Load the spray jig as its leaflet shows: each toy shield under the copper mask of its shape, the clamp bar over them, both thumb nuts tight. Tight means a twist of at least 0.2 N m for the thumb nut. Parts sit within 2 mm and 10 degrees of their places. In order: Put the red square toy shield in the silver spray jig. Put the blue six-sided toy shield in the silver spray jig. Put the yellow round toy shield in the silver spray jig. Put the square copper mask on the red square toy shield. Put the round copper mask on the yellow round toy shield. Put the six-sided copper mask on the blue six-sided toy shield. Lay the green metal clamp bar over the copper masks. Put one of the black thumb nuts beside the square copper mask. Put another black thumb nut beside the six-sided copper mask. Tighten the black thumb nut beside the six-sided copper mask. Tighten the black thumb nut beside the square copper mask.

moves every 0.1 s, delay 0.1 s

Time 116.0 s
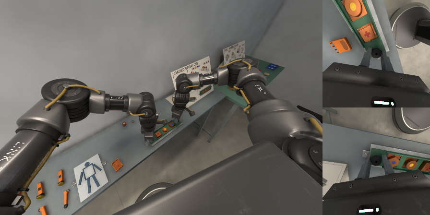C548 R530653357500600500453500412037e584559350 L487653324500600500501500400027e435556306

R500499499500445500500
R499499500500443500500
R499500500500442500500e497492501 Le501500500
R500500500500442500500
R500500500500443501500
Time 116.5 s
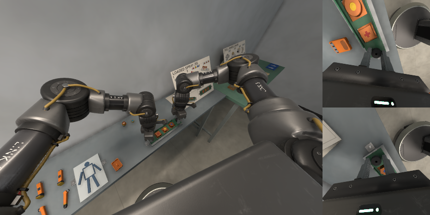C548 R530653357500600500538500407035e583556350 L487653324500600500501500400027e435556306

R500501500500443501500e498492500
R500500500500443500500
R499499500500443500500
R499499500500442500500
R500500500500442500500
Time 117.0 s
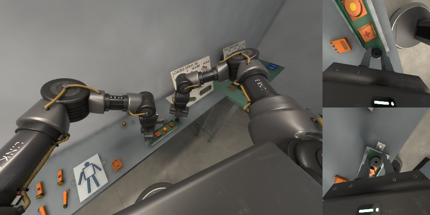C548 R530652357500600500598500482035e581551351 L487652324500600500501500400027e435555306

R500500500500442500500e495490501
R500500500500443500500
R499499500500442501500e501497500
R499500499500442501500
R500500500500443500500
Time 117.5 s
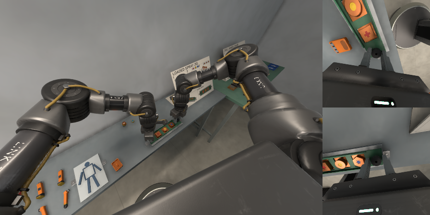C548 R530653357500600500567500574035e579549351 L487653324500600500501500400027e436556306

R500500500500442500500e500501500
R500499500500442500500
R500500500500443500500
R500500500500443500500e498499500
R500500500500443500500e504504500
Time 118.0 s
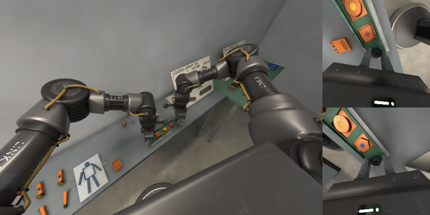C548 R530653357500600500473500596035e579548351 L487652324500600500501500400027e435556306

R500500500499443500500
R500499500500446500482
R500501499500464500500
R499499500500488501500
R500500500499520500500
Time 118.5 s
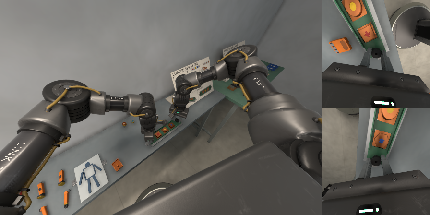C548 R530654357500600500408500540028e579549351 L487654324500600500501500400027e435556306

R500500500500543500500
R500500500500556499500
R500500500500559500500
R500500500500560500500e503506499 Le500499500
R500500500500555499500
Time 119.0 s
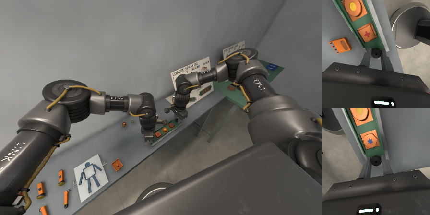C548 R530654357500600500453500588028e581552351 L487654324500600500501500400027e435556306

R499500500500537499500
R499500500500516500500
R500500500500503500500
hold
hold
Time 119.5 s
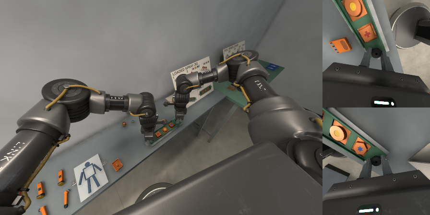C548 R530653357500600500503500600027e581553351 L487653324500600500501500400027e435556306

R500500500500523500500
R500500500500545500500
R500500500500558500500
R500500500500559499500
R500500500499559499500e500505500
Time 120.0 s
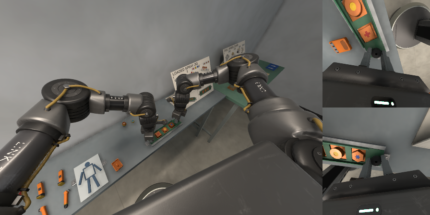C548 R530653357500600500559500581027e583556350 L487653324500600500501500400027e435556306

R499500500500556500500
R500500500500537500500
R500500500500516500500
hold
hold
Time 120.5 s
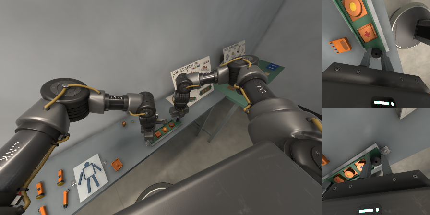C548 R530653357500600500595500532027e583557350 L487652324500600500501500400027e435555306

R500500500500514500500
R500500500500526500500
R500500500500522500500
hold
R500500500500502500500
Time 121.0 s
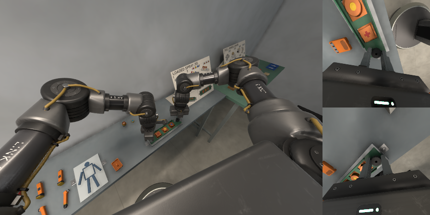C548 R530652357500600500600500508027e584558350 L487652324500600500501500400027e435555306

hold
hold
R500500500500523500500
R500500500500546499500e499504500
R500500500500558499500
R500500500500559500500e498496501
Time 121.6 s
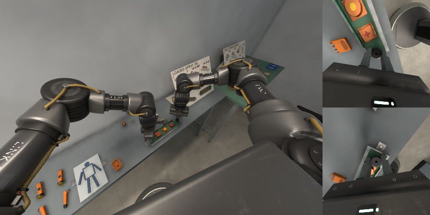C548 R530652357500600500595500469028e584559350 L487652324500600500501500400027e435555306

R500500500500559500500
R500500500500556500500
R500500500500537500500
R500500500500516500500
hold
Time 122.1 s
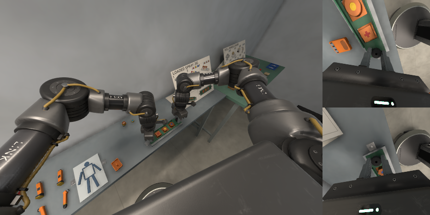C548 R530652357500600500542500409027e585559350 L487652324500600500501500400027e435555306

hold
R499500500500523500500e497496501
R499500500500545500500e497494501
R500500500500558500500
R500500500499559500500e500501500
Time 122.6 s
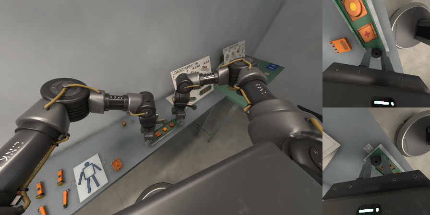C548 R530653357500600500503500400028e584559350 L487652324500600500501500400027e435555306

R500500500499559500500
R500500500499555499500e497496501
R500500500499536499500
R499500500500516500500
hold
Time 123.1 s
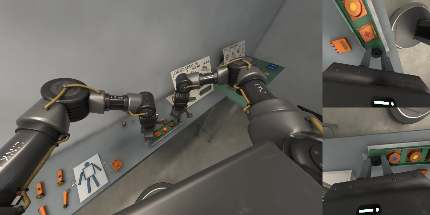C548 R530653357501600499429500429027e584558350 L487652324500600500501500400027e435555306

hold
R500500500500514500500
R500500500500526500500
R500500500500522500500
hold
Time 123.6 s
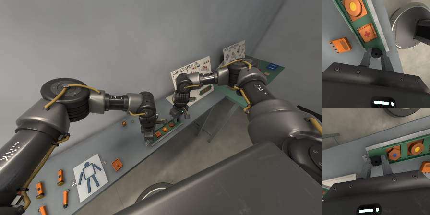C548 R530653357500600500415500447028e584559350 L487652324500600500501500400027e435555306

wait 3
R500500500500501500500
hold
L499500500500501500500
R500500500500502500500 L499500500500502500500
R500500500500504500500 L499500500500504500500
R500500500500505500500e500497500 L500500500500506500500
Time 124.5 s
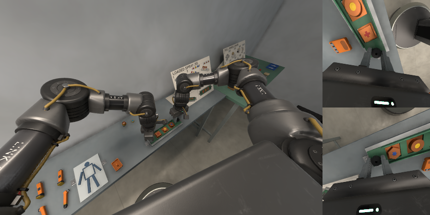C548 R530653357500600500413500451027e584560350 L487652324500600500500500400027e435555306

R500500500500506500500 L500500500500506500500
R500500500500506500500 L500500500500506500500
R500500500500505500500 L500500500500506500500
R500500500500505500500 L500500500500506500500
R500500500500505500500 L500500500500505500500
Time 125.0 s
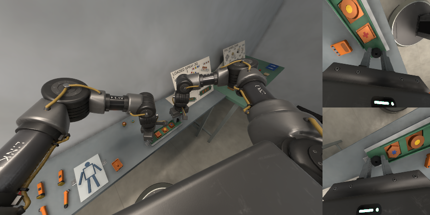C548 R530653357500600500409500458027e584560350 L487653324500600500492500400027e436555306

R500500500500504500500
hold
hold
R500500500500501500510 L500500500500501500510
R500500500500501500507 L500500500500501500507
hold
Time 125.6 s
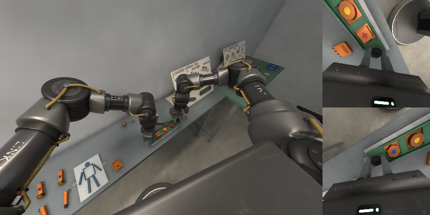C548 R530653357500600500408500462027e584560350 L487653324500600500487500401027e436555306

R500498500 L500499500
R500491499 L500492500
R499485499500497500500 L500486500501499500500
R500488500500478500500 L500488500501490500500
R500495500500456500500 L500495500500481500500
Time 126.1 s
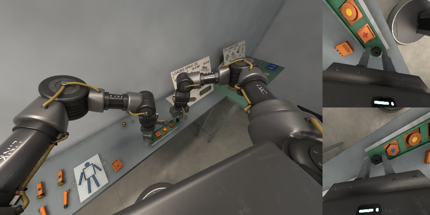C548 R530650357500600500408500461034e585558349 L487650324500600500487500401034e435553306

R500499500500444500500e498493501 L500499500499476500500
R500500500500445500483 L500500500499477500483
R500500500500464500500 L500500500500485500500
R500499500500485500500
hold
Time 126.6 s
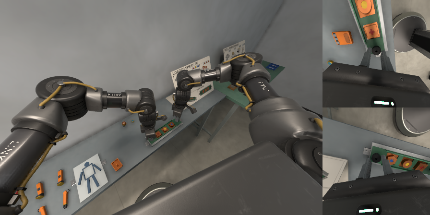C548 R530648357500600500462500408023e585555350 L487648324500600500521500402020e434554306

R500500500
hold
hold
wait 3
R500502500 L500503499
R500505499 L500506499
